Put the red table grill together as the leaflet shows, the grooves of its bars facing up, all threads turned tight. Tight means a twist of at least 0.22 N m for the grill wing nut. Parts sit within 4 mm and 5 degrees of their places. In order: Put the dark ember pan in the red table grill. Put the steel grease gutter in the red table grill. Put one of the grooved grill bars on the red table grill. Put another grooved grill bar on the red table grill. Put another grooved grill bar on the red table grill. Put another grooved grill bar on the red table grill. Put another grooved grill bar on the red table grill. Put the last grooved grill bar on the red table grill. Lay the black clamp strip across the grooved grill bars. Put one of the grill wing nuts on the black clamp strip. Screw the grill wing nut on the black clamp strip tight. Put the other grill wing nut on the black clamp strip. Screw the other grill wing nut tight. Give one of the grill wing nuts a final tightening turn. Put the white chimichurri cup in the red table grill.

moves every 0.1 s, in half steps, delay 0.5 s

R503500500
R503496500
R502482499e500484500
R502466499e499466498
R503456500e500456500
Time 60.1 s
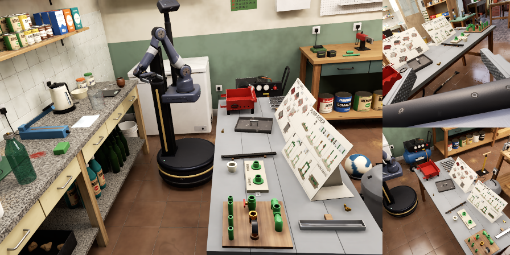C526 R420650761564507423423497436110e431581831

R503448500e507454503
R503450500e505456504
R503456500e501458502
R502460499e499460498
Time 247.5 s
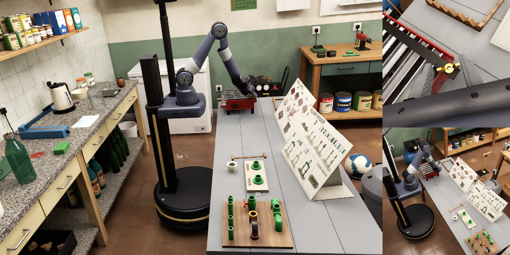C526 R594692744552571547567500426045e536570717

R498500497489500513500
R499498498488500511500
R499500498490500510500
R499500498490500510500
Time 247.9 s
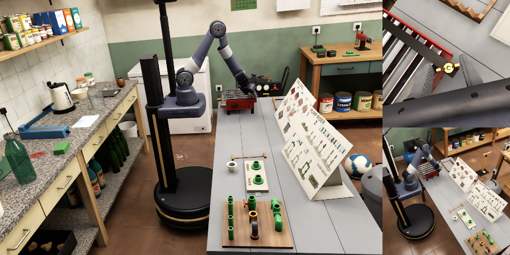C526 R593692744543581540568500426045e534568719

R498500497488502514500
R499498498486500515500
R496500498484500516500
R495500496484500519500
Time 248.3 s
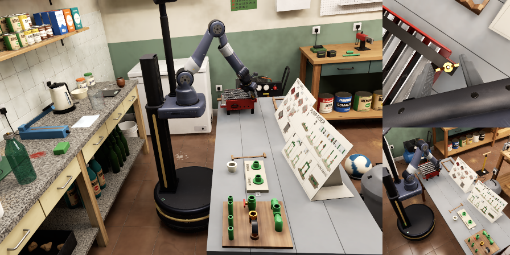C526 R593692743535587533568500427045e532567721

R498500497479500522500
R497498495476500525500
R497498495476500525500
R495496493477502523500
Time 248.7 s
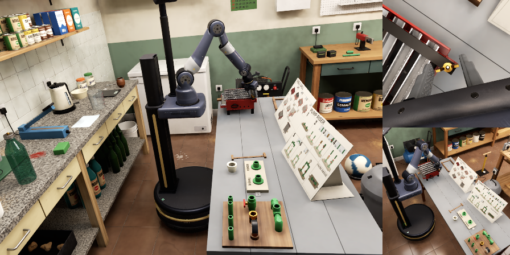C526 R593692743527593525568500427045e532567724

R485496486486502515500
R474494481
R465494488
R460496506
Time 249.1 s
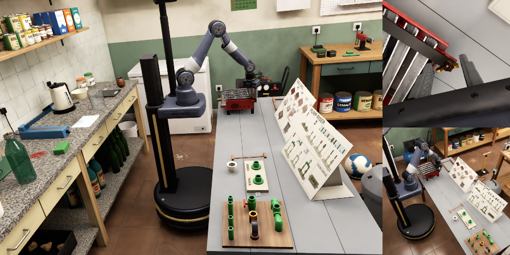C526 R593693743511599511568500427045e534569728

R462498530
R468498545
R491500546
R516500540
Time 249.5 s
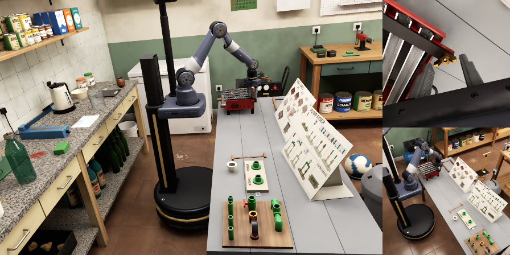C526 R590692740500600500567500426045e535570730

R537500530
R548500520
R546500489
R535500460
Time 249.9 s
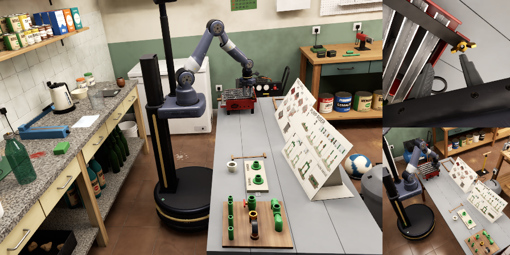C526 R583692746500600500567500426045e531567732

R508498450
R480498455
R458498466
R448500476
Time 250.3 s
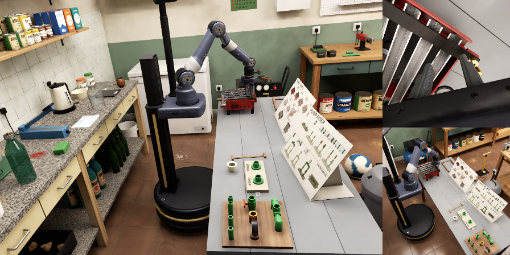C526 R589692753500600500567500426045e535571736

R451498508
R462498537
R489498547
R516500543
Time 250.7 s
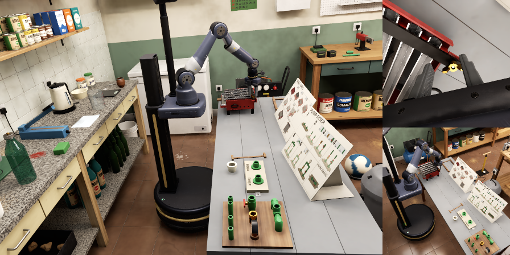C526 R592692745500600500567500426045e536571732

R538500532
R548500520
R546500489
R534498461
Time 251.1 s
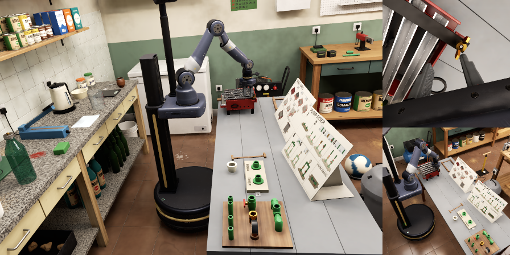C526 R583692745500600500567500426045e531567732

R507498451
R482498454
R460498465
R449500477
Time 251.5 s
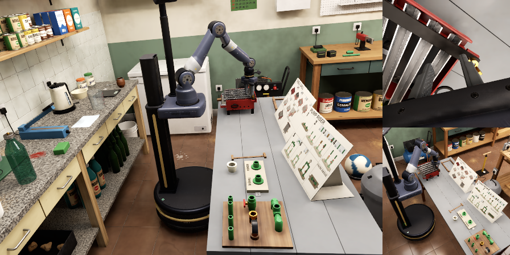C526 R589692753500600500567500426045e535571736

R451500508
R462498537
R489498547
R514500544
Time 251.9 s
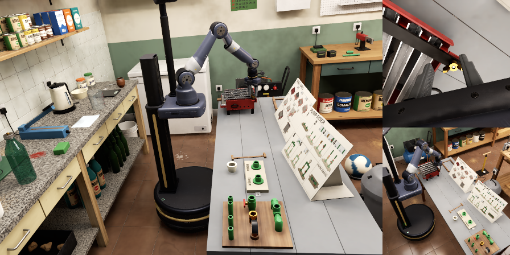C526 R592692745500600500567500426045e536571732

R538500532
R548498520
R546500489
R534500461
